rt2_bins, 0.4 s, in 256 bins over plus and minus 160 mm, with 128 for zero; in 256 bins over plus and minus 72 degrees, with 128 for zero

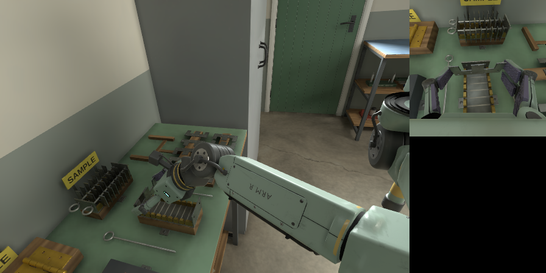R 806 156 930, 77 -7 -63, -9 -100 0, 99. Base. Camera 517 494 1356, 28 -80 -54, -96 -28 -9

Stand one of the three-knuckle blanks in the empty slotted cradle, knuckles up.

0 128 129 125 128 128 128 70 128 128 128
